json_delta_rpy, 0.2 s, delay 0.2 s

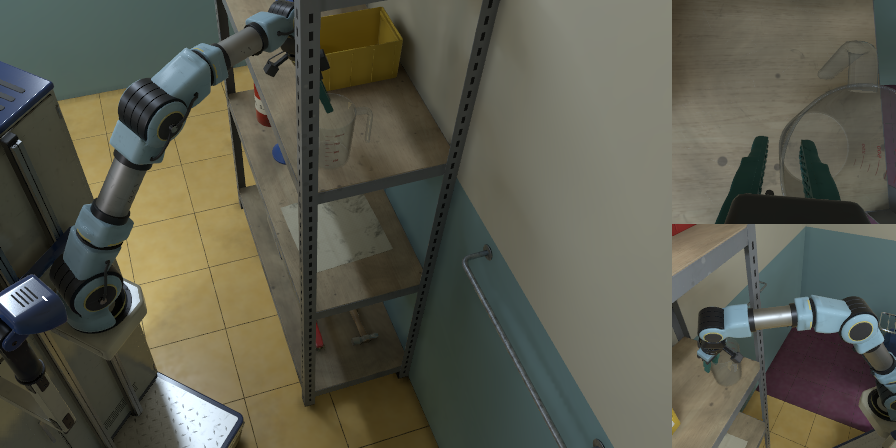R 757 -385 1283, 16 -31 -94, -79 -60 7, 26. Camera -356 -928 2403, 56 26 -79, 45 -89 3

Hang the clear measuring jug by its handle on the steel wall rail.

{"arm": {"grip": 0.00}}
